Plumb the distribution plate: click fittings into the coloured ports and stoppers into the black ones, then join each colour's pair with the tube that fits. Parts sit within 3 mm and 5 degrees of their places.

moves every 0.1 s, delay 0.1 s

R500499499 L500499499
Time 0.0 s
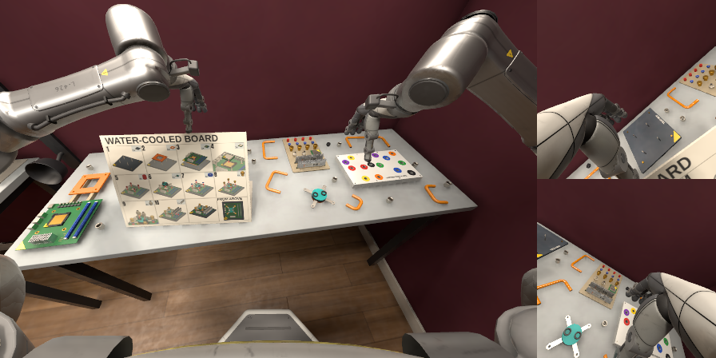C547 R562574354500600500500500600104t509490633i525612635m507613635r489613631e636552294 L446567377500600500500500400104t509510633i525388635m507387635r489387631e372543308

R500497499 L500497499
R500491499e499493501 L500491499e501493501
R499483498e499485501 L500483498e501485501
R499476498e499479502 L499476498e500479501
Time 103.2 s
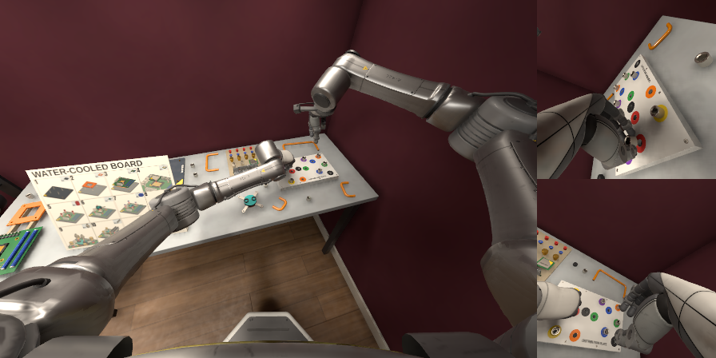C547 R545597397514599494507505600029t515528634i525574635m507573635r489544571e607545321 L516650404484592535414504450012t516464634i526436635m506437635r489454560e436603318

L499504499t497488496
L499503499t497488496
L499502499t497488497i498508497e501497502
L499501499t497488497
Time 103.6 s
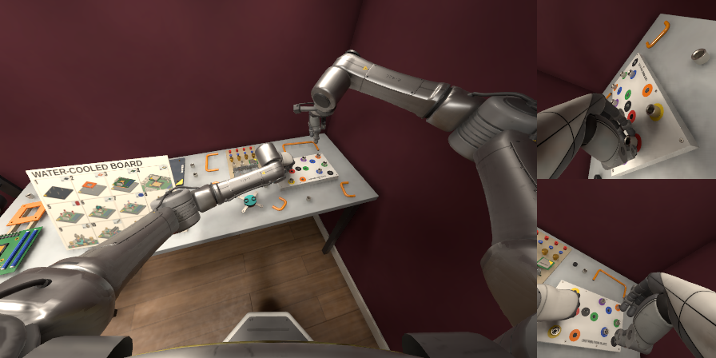C547 R545597397514599494507505600029t515528634i525574635m507573635r489544571e607545321 L516651405484592535414504450011t516464634i526436635m506437635r489454560e436603318

Lt497488496
Lt497488496
Lt497488496
Lt497488496
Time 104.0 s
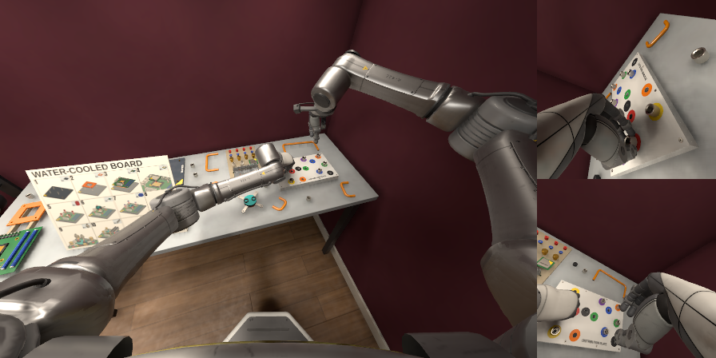C547 R545597397514599494507505600029t515528634i525574635m507573635r489544571e607544321 L516652405484592535414504450012t516465634i526436635m506437635r489454560e436603318

Lt498491497i499506498m500503498
L499499499500498499500t499497499i500502499m500501499
L499499499500496499500t500501500i500499500m500499500
L499499498500497500500
Li500499500m500499500
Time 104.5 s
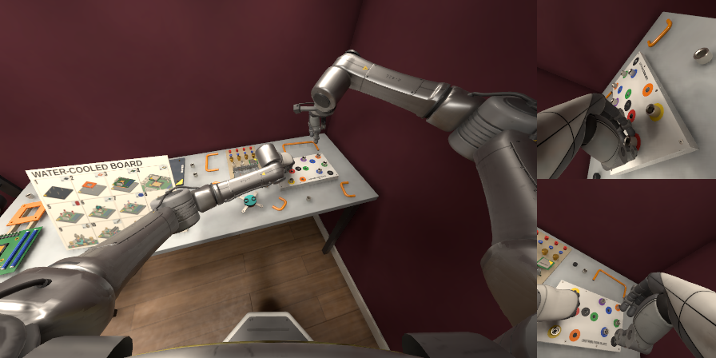C547 R545597397514599494507505600029t515528634i525574635m507573635r489544571e607544321 L516652405484593534415505447014t516466634i526435635m506437635r489454560e436603318

Lt500501500i500499500m500499500
L499498499t500503500i500497500m500497500
L499497499t499507500i500492500m500491500r500501503
L499496499499500500500t499505500i500492500r500501506
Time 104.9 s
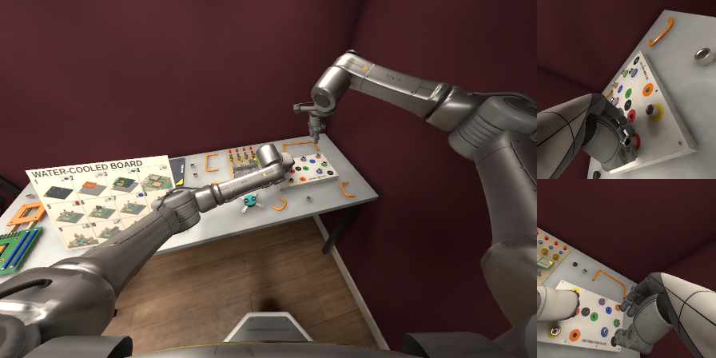C547 R545597397514599494507505600029t515528634i525574635m507573635r489544571e607544321 L516652404483593534416504447017t516468634i526434635m506434635r489454560e436604317

L499495500494501497500t500502500i500495500r500501506
L498494502488501494500i500499500r500501506
L497493502485502493500r500501505
L497492501484502492500r500501504
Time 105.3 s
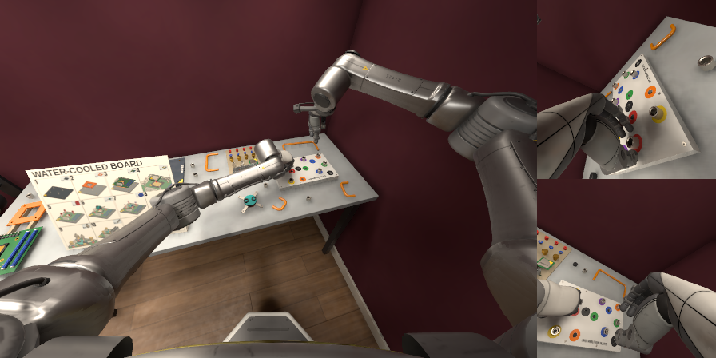C547 R545597397514599495507505600029t515528634i525574635m507573635r489544571e607544321 L516650405487596525415503447029t515472634i526426635m506427635r489455567e436600320

L498492501484502492500
L497493501485502493500
L492493497489501499500
L487493493493501504500
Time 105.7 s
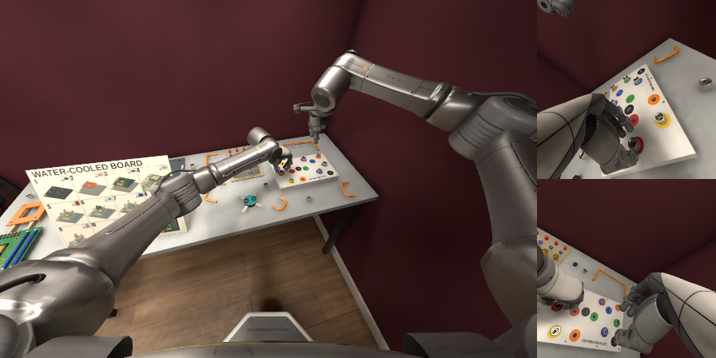C547 R545597397514599494507505600029t515528634i525574635m507573635r489544571e607544321 L515648405499600501414499450029t515472634i526427635m506427635r489456571e439591325

L488497492497500504500
L492501494
L496505497
L498508498
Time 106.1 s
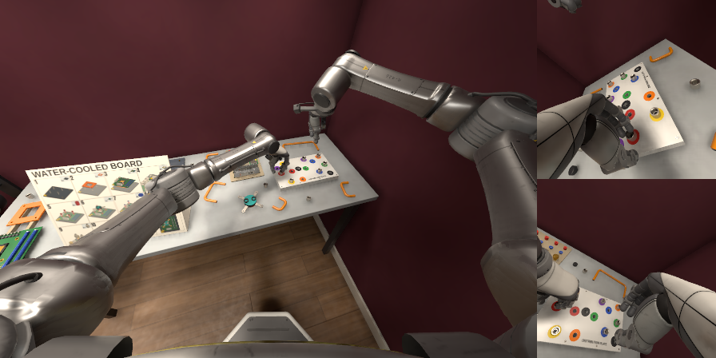C547 R545597397514599495507505600029t515528634i525574635m507573635r489544571e607544321 L511647402494600497414493450029t515472634i526427635m506427635r489456571e436591325

L499511498
L498514498
L498514499i500498501m501498501
L497513498m501497502
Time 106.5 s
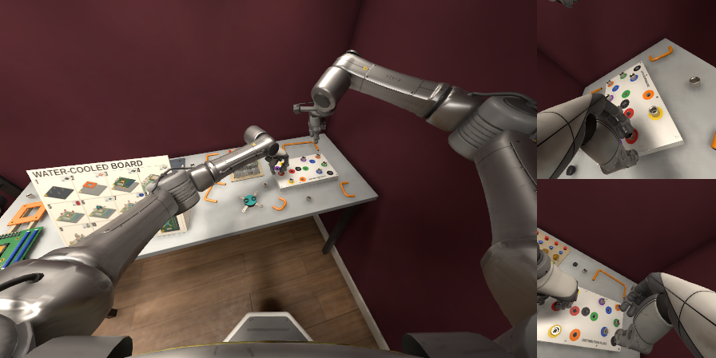C547 R545597397514599495507504600029t515528634i525574635m507573635r489544571e607545322 L512649403495600498414495450027t515472634i526429634m506429634r489456571e437592325

R499501501 Li500496502
hold
R498500499 L496511497i500495503m500496502
R493500491500498501500 L496502497i501494503
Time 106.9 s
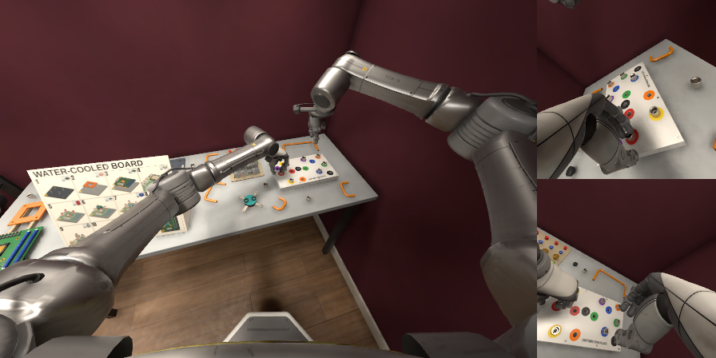C547 R545598397514599495507504600029t515528634i525574635m507573635r489544571e606545322 L512649404496600498414496450026t515472634i525430634m507429634r489456571e437592325

R486500481499495501500 L496489497m500495502
R478501470499492502500 L495471496500500500500i501495501
R471501460499490503500 L493453493502500498500i500500499m500501500
R468500454498489504500 L485450486502500496500i500502499m500502499e469489501
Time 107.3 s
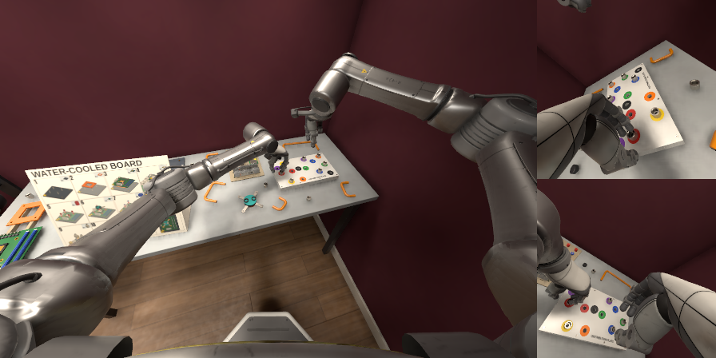C547 R538599387512599495498505600029t515528634i525574635m507573635r489544571e608545319 L510641401496600498414495450032t515472634i526424637m507424636r489456571e431590325

R467501453498488503500 L477456481502500495500i500503499m500502499e461494496
R467503455498488503500 L467471474502499495500e453504487
R467504456497488504500 L460485469502499495500
R467503456497489504500 L457491467502500494500
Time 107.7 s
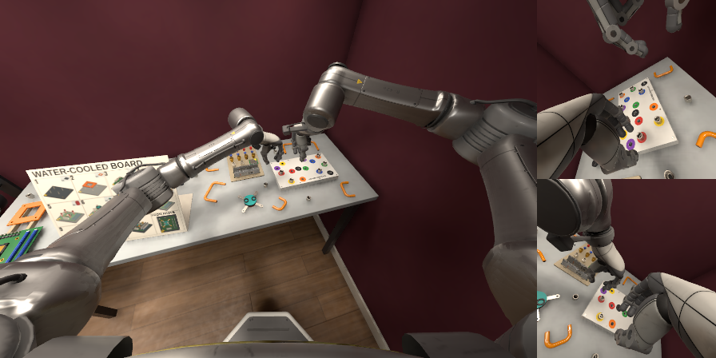C547 R526599371509600495483506598029t515528634i525574635m507573635r489544571e609546320 L502626395502600501414502449029t515472634i526427635m507426635r489456571e416590323

R467503455498489504500e491510506 L457491466502500494500
R468502455498488504500e488512507 L457491465501499495500e452508468
R468502456498488503500 L457492465501499495500
R468503456498488503500 L457490466502500495500
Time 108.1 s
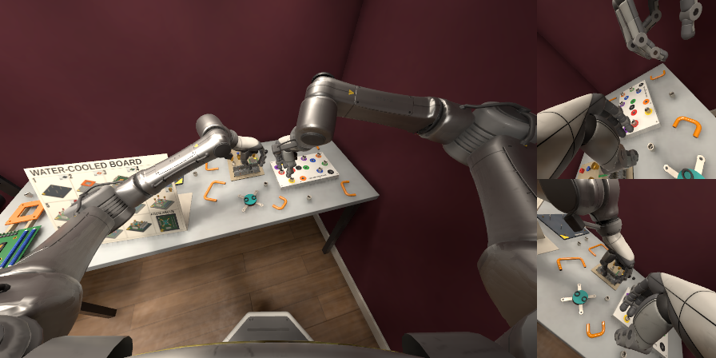C547 R512600352504600494466507594029t515528634i525574635m507573635r489544571e606549322 L484621381510599505415511448029t515472634i526427635m507426635r489456571e394594310

R469505455497488503500 L457493465502500495500
R469503456497489504500 L458492466502500495500
R469503457498489504500 L458492466501500495500
R471503459498489504500 L458491466501500495500
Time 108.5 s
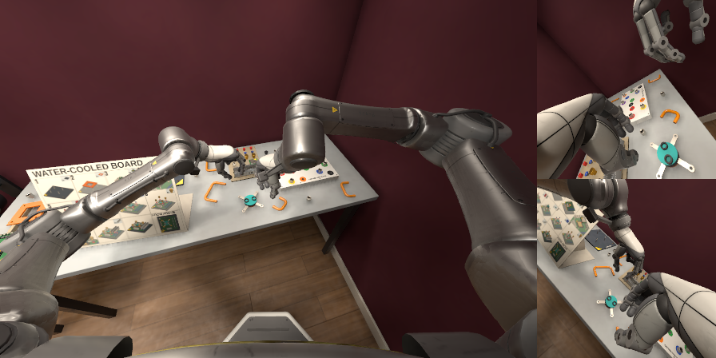C547 R496603331500600491448508585029t515528634i525574635m507573635r489544571e594554328 L464618366518598510417521449029t515472634i526427635m507426635r489456571e370594287

R475502463498490503500 L458491466502499495500
R481501471499493502500 L458491466502499495500
R487501479499495502500 L458491466502500495500
R494500489 L459491466502500495500
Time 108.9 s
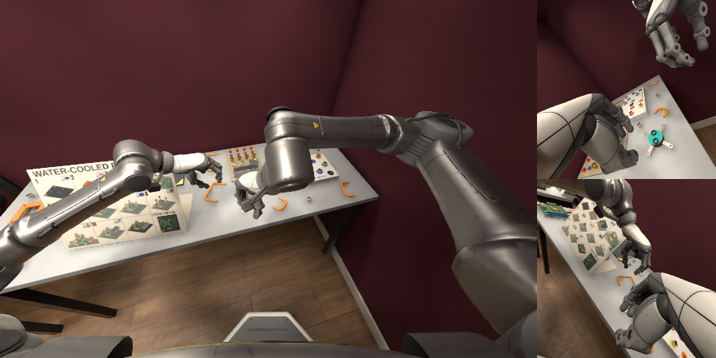C547 R486604318498599489438507578029t515528634i525574635m507573635r489544571e587556331 L448614353525596513419528448029t515472634i526427635m507426635r489456571e358588271

L459492466502499495500e477468445
R502499499 L459492466502499495500e482468444
L458491466502500495500e488471446
L458491466502500495500e494484444
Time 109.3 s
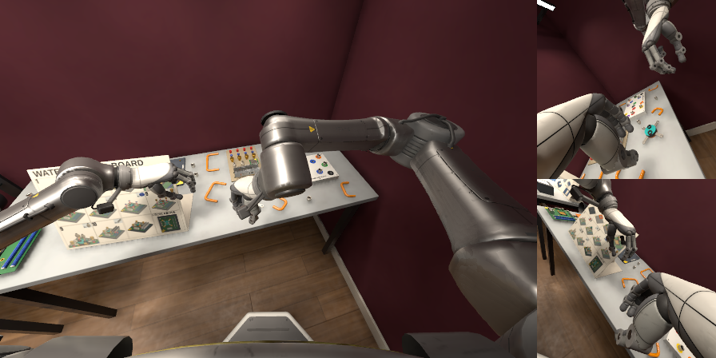C547 R485604316497599488436507577029t515528634i525574635m507573635r489544571e585557331 L428610338533593518422537449029t515472634i526427635m507426635r489456571e346571240

L458491466502499495500
L458491466502499495500
L459491467502500495500
L461492468502500495500
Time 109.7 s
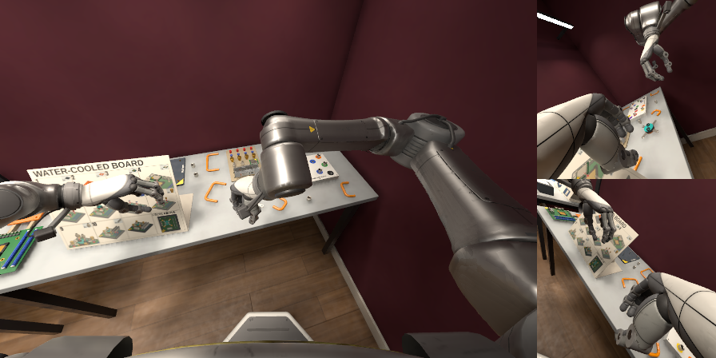C547 R485604316497599488436507577029t515528634i525574635m507573635r489544571e585557332 L411606324540589522426545450029t515472634i526427635m507426635r489456571e348576216

L464493471502500495500
L472494478
L481496485500500498500
L490498492e502500494
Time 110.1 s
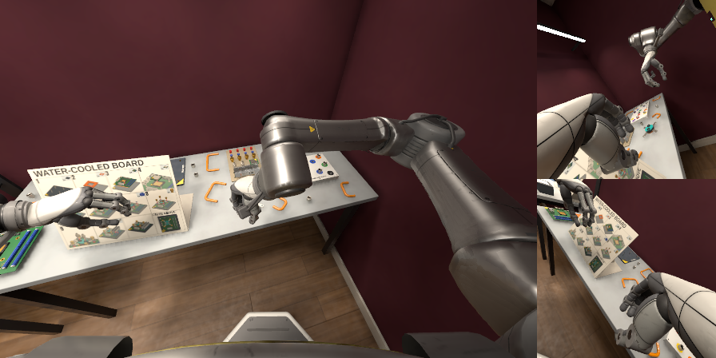C547 R485604316497599488436507577029t515528634i525574635m507573635r489544571e585557332 L398604314544586524429550451029t515472634i526427635m507426635r489456571e353581206

hold
hold
hold
hold
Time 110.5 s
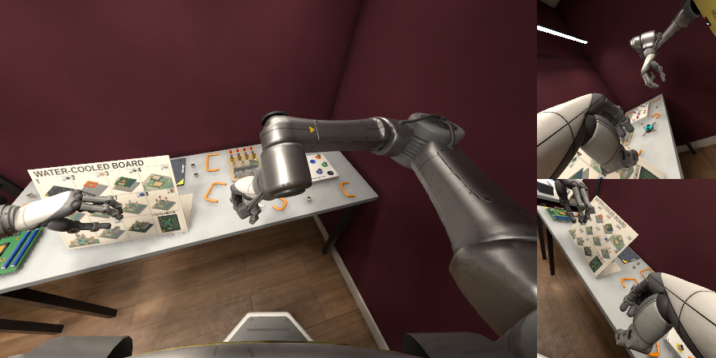C547 R485604316497599488436507577029t515528634i525574635m507573635r489544571e585557332 L395604312545586524429551451029t515472634i526427635m507426635r489456571e353582204

hold
R502500499
L503499499
hold
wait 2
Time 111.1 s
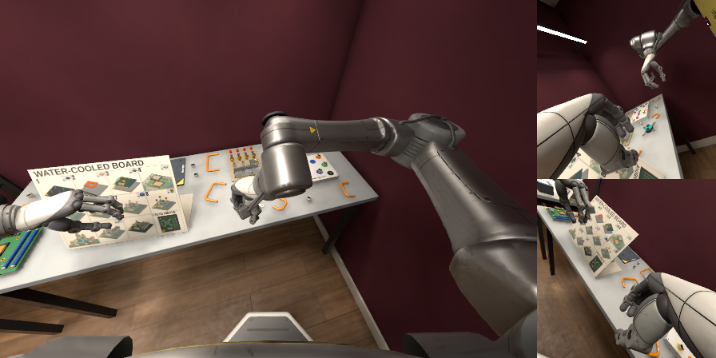C547 R485604316497599488436507577029t515528634i525574635m507573635r489544571e586557331 L396604312545586524429551451029t515472634i526427635m507426635r489456571e353581204

B500501500
B501504502
R501499499 B501509505
B502515508
B503520511
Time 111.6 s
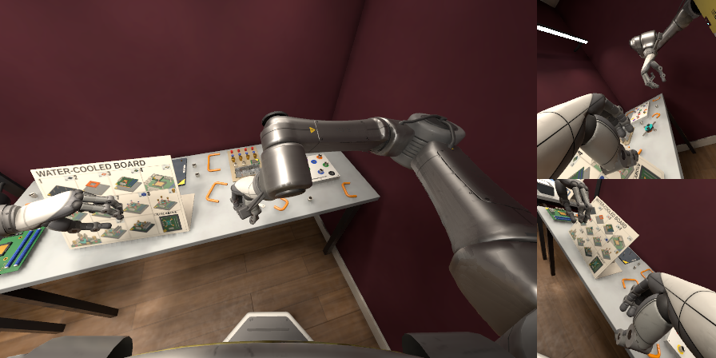C547 R485604316497599488436507577029t515528634i525574635m507573635r489544571e584557332 L395603312545586524429551451029t515472634i526427635m507426635r489456571e352581204

B503524513
B504528516
B504533518
B505537521
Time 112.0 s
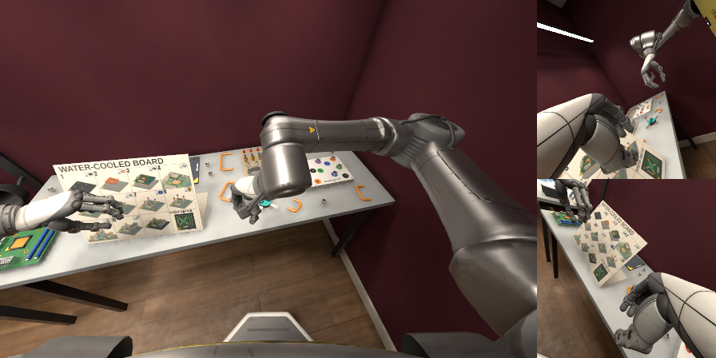C547 R485604316497599488436507577029t515528634i525574635m507573635r489544571e582557333 L395604312545586524429551451029t515472634i526427635m507426635r489456571e351582204

B505541523
B506545525
B506549527
B506552529
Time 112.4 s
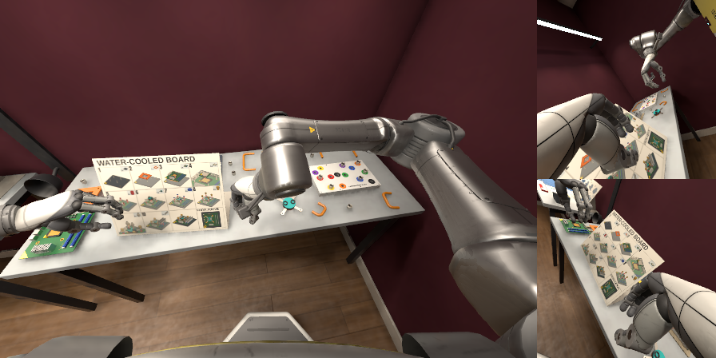C547 R485604316497599488436507577029t515528634i525574635m507573635r489544571e585557332 L395604312545586524429551451029t515472634i526427635m507426635r489456571e353582204

B506555530
B507558531
B507560533
L500499499 B507562535
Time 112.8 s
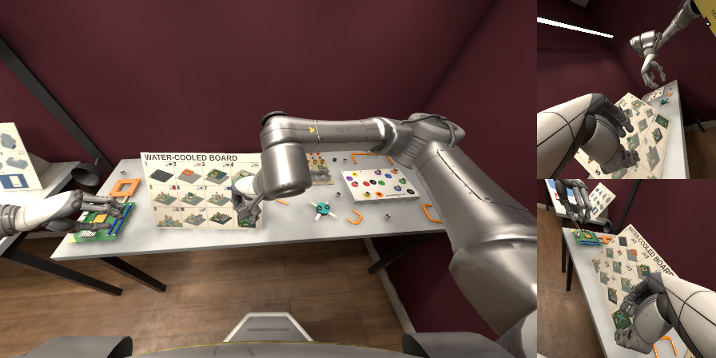C547 R485604316497599488436507577029t515528634i525574635m507573635r489544571e585557332 L395604312545586524429551451029t515472634i526427635m507426635r489456571e353582204

B507564536
B508566536
B508567537
B508568538
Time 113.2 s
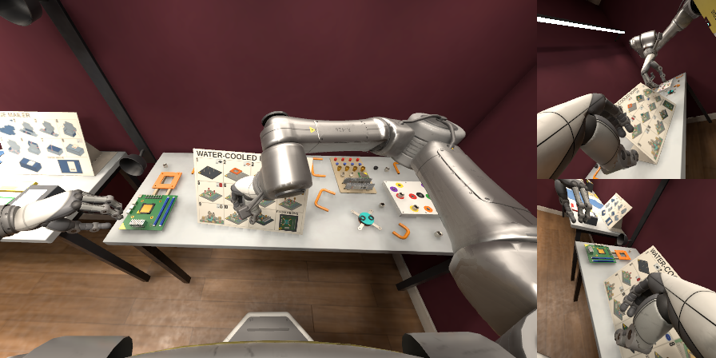C547 R485604316497599488436507577029t515528634i525574635m507573635r489544571e585557331 L396604312545586524429551451029t515472634i526427635m507426635r489456571e353581204

B507568537
B507567537
B508567537
B508567537
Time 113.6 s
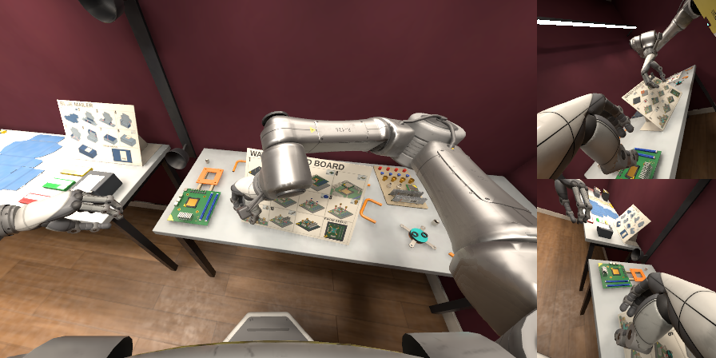C547 R485604316497599488436507577029t515528634i525574635m507573635r489544571e581557333 L396604312545586524429551451029t515472634i526427635m507426635r489456571e350581203

B508566536
B507564536
B507562535
B507561534
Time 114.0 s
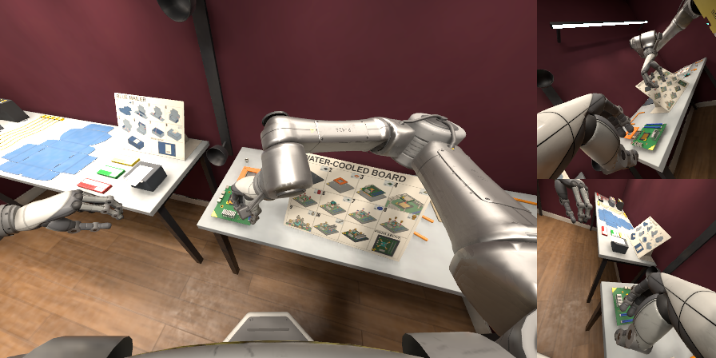C547 R485604316497599488436507577029t515528634i525574635m507573635r489544571e586557331 L396604312545586524429551451029t515472634i526427635m507426635r489456571e354581204

B507558532
B506555530
B506552529
B506549527
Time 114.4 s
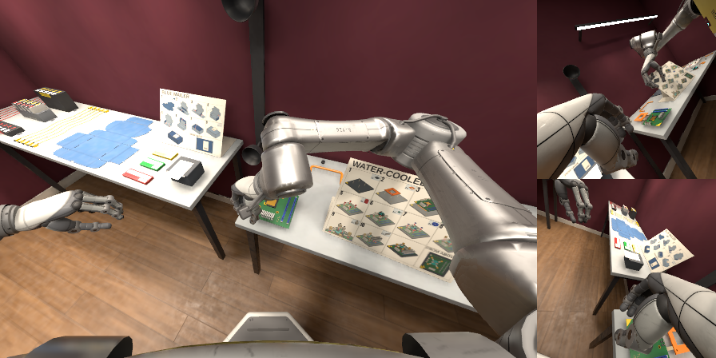C547 R485604316497599488436507577029t515528634i525574635m507573635r489544571e586557331 L396604312545586524429551451029t515472634i526427635m507426635r489456571e354581204

B506545525
B505541523
B505537520
B504533518
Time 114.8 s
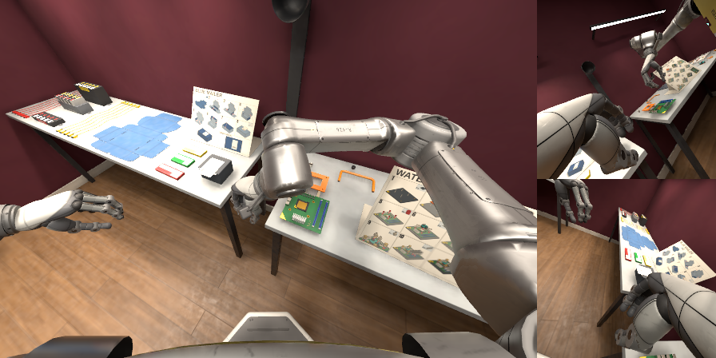C547 R485604316497599488436507577029t515528634i525574635m507573635r489544571e586557331 L396604312545586524429551451029t515472634i526427635m507426635r489456571e354581204

B504529516
B503524513
B503519510
B502514508
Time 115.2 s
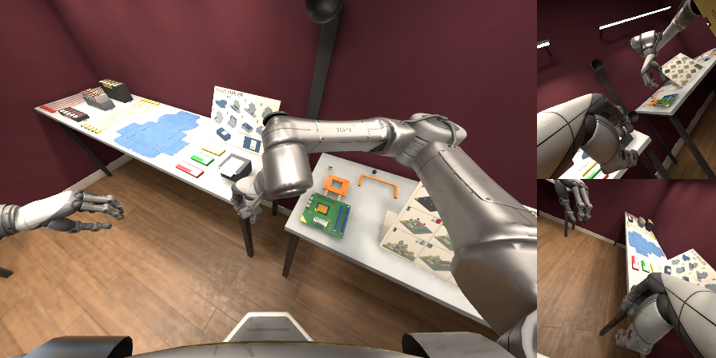C547 R486604316497599488436507577029t515528634i525574635m507573635r489544571e587557331 L396604312545586524429551451029t515472634i526427635m507426635r489456571e354581204

B501509506
B501505503
hold
hold
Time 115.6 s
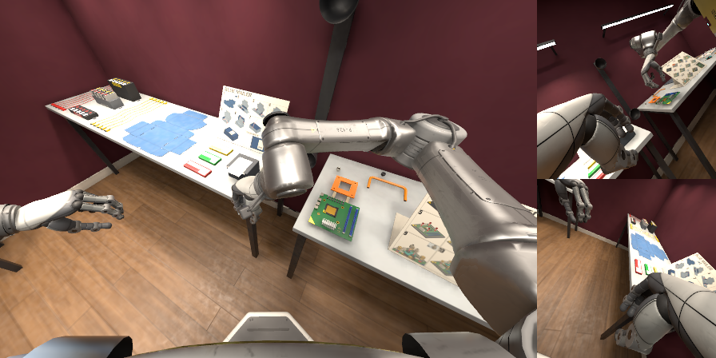C547 R486604316497599488436507577029t515528634i525574635m507573635r489544571e586557331 L396604312545586524429551451029t515472634i526427635m507426635r489456571e354581204

hold
hold
hold
hold
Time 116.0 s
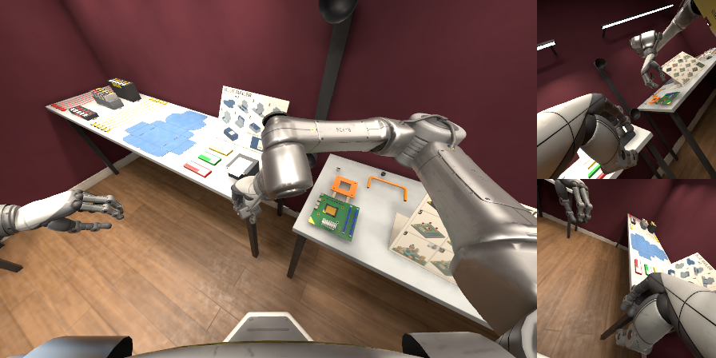C547 R485604316497599488436507577029t515528634i525574635m507573635r489544571e586557332 L396604312545586524429551451029t515472634i526427635m507426635r489456571e353581204

R499497498497502502500
R497495496494505505500
R494492495490508507500
R491488494486510509500
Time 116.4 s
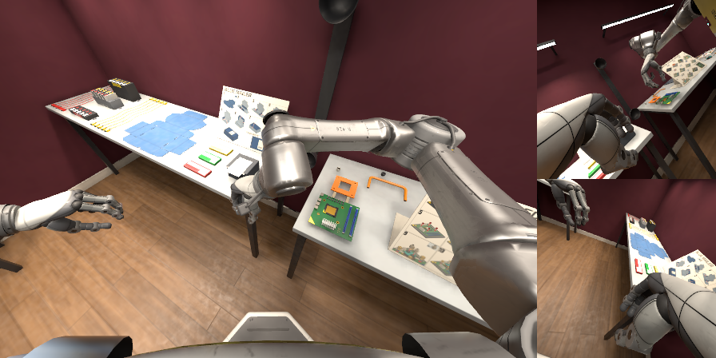C547 R484603315493599484439508578029t515528634i525574635m507573635r489544571e586558331 L396604312545586524429551451029t515472634i526427635m507426635r489456571e353581204

R488482493481513512500e504511497
R486477493477516514500e507512497
R486471495473519516500e506517495
R486463499469522518500e506522493
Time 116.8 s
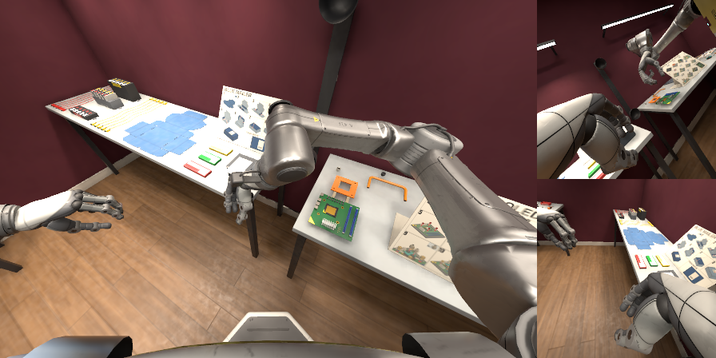C547 R477594312468585459454524586029t515528634i525574635m507573635r489544571e588565330 L396604312545586524429551451029t515472634i526427635m507426635r489456571e353581204

R487455503463524520500e509523492
R491448510458525522500
R497441519453526523500
R505434528448526524500
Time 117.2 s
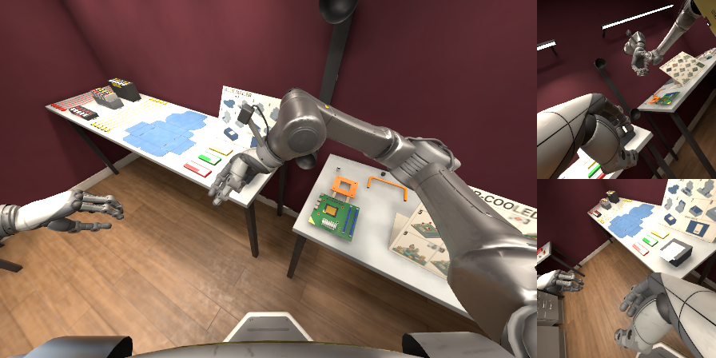C547 R470572314430540441472560575029t515528634i525574635m507573635r489544571e592575326 L396604312545586524429551451029t515472634i526427635m507426635r489456571e353581204

R515431536444525525500
R526432542440523525500
R535437544436518525500
R541444542434512525500
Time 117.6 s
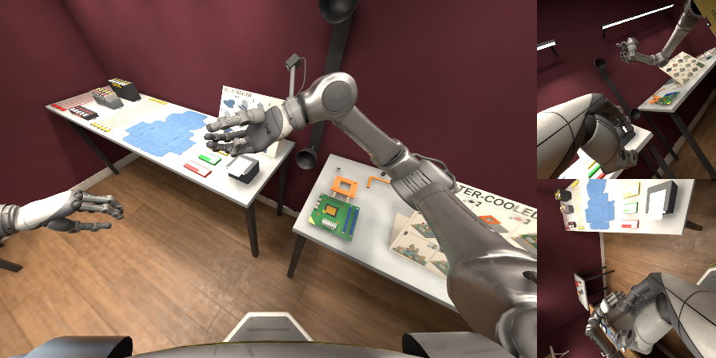C547 R475544329410476463465590527029t515528634i525574635m507573635r489544571e596583321 L396604312545586524429551451029t515472634i526427635m507426635r489456571e353581204

R542454537432506524500
R538464529431499523500e505523484
R531473520431491521500e503520486
R522481511431484519500e499518489
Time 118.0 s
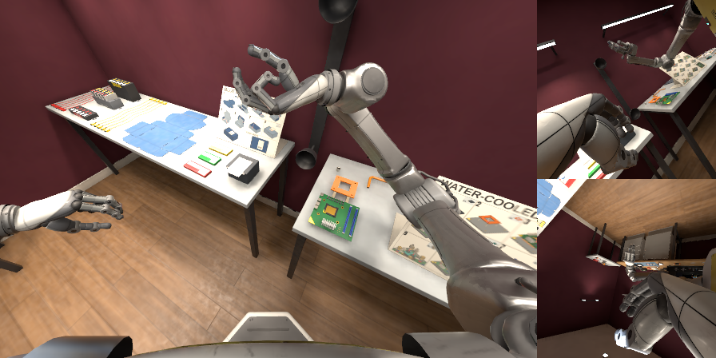C547 R492522347425438521437559450029t515528634i525574635m507573635r489544571e599593314 L396604312545586524429551451029t515472634i526427635m507426635r489456571e353582204

R513488504430478516500
R505492500430473514500
R498495500428471513500
R493496504427471512500e500501499
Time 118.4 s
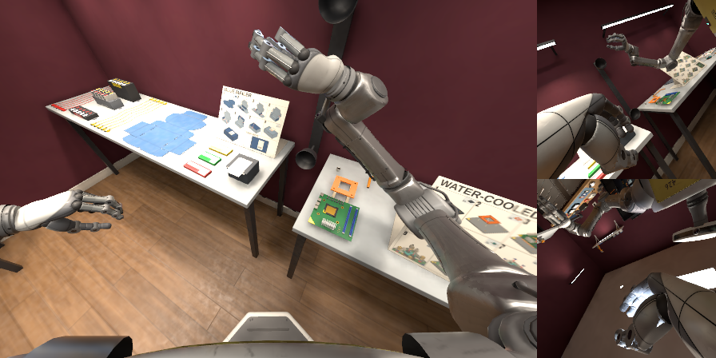C547 R498517352424463554456468416029t515528634i525574635m507573635r489544571e600598311 L395604312545586524429551451029t515472634i526427635m507426635r489456571e353582204

R490497512431476509500e505490504
R488501521439485503500
R487507527448495496500
R490512529458503489500e514461512
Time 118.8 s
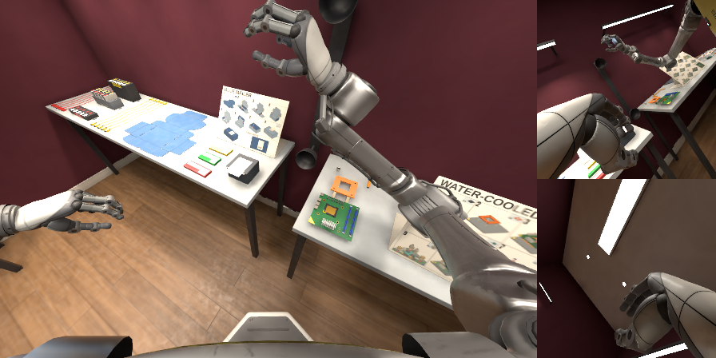C547 R493518358409505541485404478029t515528634i525574635m507573635r489544571e602593312 L396604312545586524429551451029t515472634i526427635m507426635r489456571e353582204

R494518526466508482500e516456511
R500524519472510477500e516453509
R507526512477511475500e516452506
R513528506480511473500e514452504
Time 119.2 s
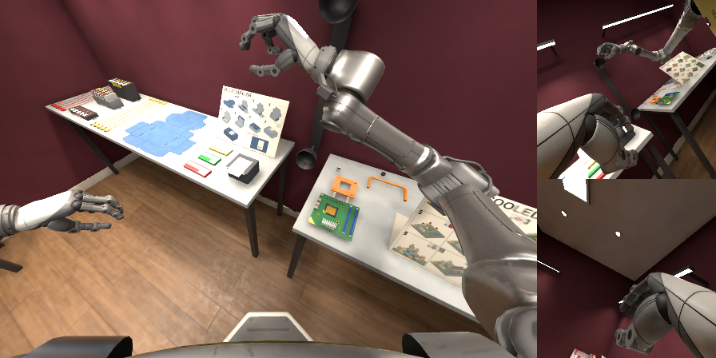C547 R491527370418545535465412533029t515528634i525574635m507573635r489544571e609575316 L396604312545586524429551451029t515472634i526427635m507426635r489456571e353581204

R519529500482510472500e512453502
R524528494483508473500e512456499
R528525489484507474500e509460498
R530522485486506476500e509464496
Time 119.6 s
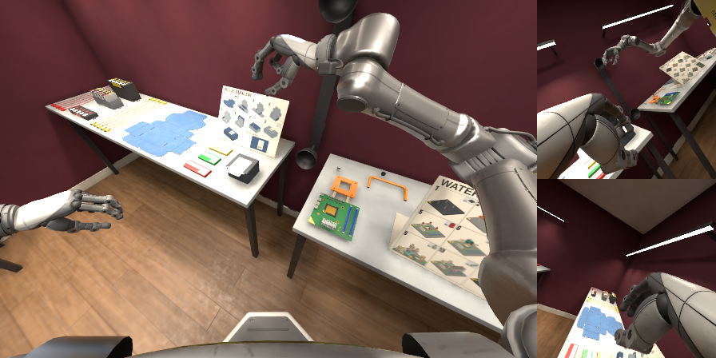C547 R499541371447581526444444561029t515528634i525574635m507573635r489544571e615557317 L395603312545586524429551451029t515472634i526427635m507426635r489456571e353581204

R531518483488505478500e508468495 Le500500502
R530514483489504480500e506472495
R528511483490503482500e503475496
R525509484492502484500e503480496
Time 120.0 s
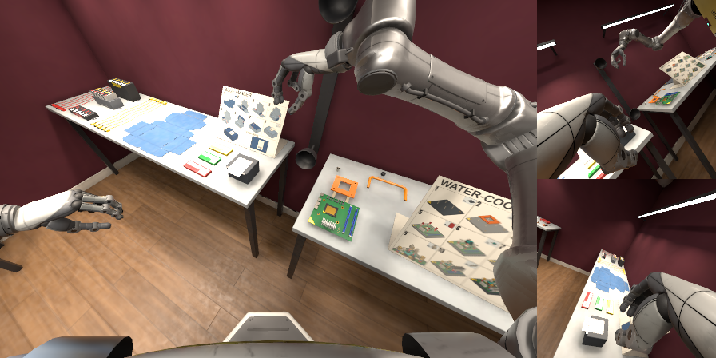C547 R513551364478597512436476573029t515528634i525574635m507573635r489544571e619544314 L395604312545586524429551451029t515472634i526427635m507426635r489456571e353582204

R521505487494502487500e502485497
R517503489495501491500
R512502492496501494500
R507500495498500496500
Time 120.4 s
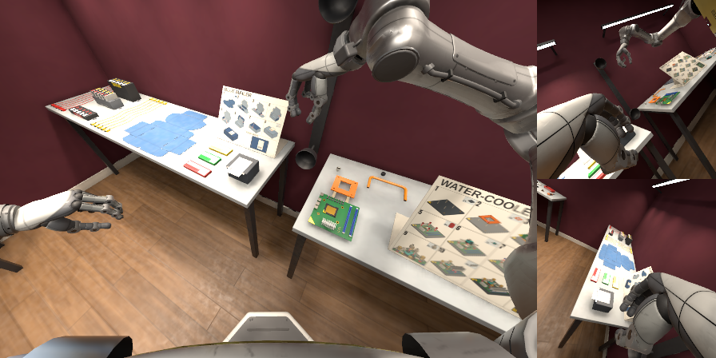C547 R523555358497600502436496576029t515528634i525574635m507573635r489544571e621537312 L395603312545586524429551451029t515472634i526427635m507426635r489456571e353582204

hold
hold
R502501499
R508507498
